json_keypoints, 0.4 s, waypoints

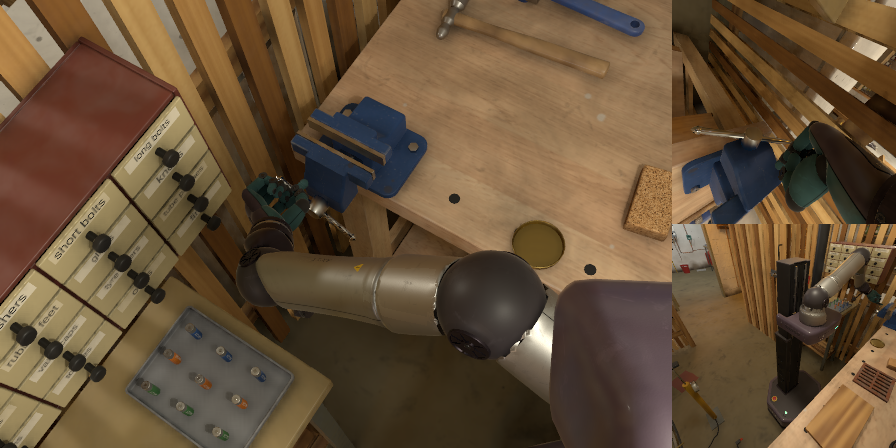R 190 699 108, 96 4 -27, -18 82 -54, 0, tips 21 44 80, 17 48 124, 6 44 75, -10 40 67, -22 39 60. Camera -142 266 1098, 28 32 -91, 55 -82 -12
{"arm": {"points": [74.3, 694.4, 140.6, 191.6, 690.6, 113.8, 188.0, 707.1, 103.0], "thumb": [20.7, 44.4, 80.1], "index": [17.2, 47.5, 124.4], "middle": [6.1, 43.5, 74.7], "ring": [-10.2, 40.0, 66.6], "little": [-22.1, 38.5, 59.8]}}

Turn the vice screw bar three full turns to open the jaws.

{"arm": {"points": [73.9, 705.1, 133.7, 191.3, 701.3, 107.0, 187.7, 717.8, 96.3], "thumb": [21.0, 44.6, 80.3], "index": [16.7, 47.7, 124.5], "middle": [6.0, 43.4, 75.5], "ring": [-10.2, 40.0, 66.5], "little": [-22.0, 38.5, 59.7]}}
